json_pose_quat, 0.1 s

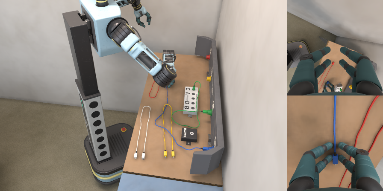R 370 -165 15, 0 0 -100, -89 45 0, 12, tips 19 -14 131, 19 15 131, -19 15 131, -19 -15 131. L 421 257 249, 41 1 -91, 90 -17 40, 22, tips 19 19 131, 19 -19 131, -19 -19 131, -19 19 131. Base. Camera -302 -1285 1062, 31 68 -66, 91 -42 -2
{"right": {"position": [0.370, -0.165, 0.015], "rotation": [0.000, 0.523, -0.852, -0.001], "gripper": 0.012, "thumb": [0.019, -0.014, 0.131], "index": [0.019, 0.015, 0.131], "middle": [-0.019, 0.015, 0.131], "ring": [-0.019, -0.015, 0.131]}, "left": {"position": [0.421, 0.257, 0.249], "rotation": [0.133, 0.747, 0.631, 0.162], "gripper": 0.022, "thumb": [0.019, 0.019, 0.131], "index": [0.019, -0.019, 0.131], "middle": [-0.019, -0.019, 0.131], "ring": [-0.019, 0.019, 0.131]}, "base": [0.000, 0.000, 0.000]}

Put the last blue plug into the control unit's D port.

{"right": {"position": [0.371, -0.164, 0.015], "gripper": 0.003, "thumb": [0.019, -0.009, 0.131], "index": [0.019, 0.010, 0.131], "middle": [-0.019, 0.010, 0.131], "ring": [-0.019, -0.010, 0.131]}, "left": {"position": [0.422, 0.257, 0.249], "rotation": [0.132, 0.747, 0.631, 0.163], "thumb": [0.019, 0.019, 0.130]}}
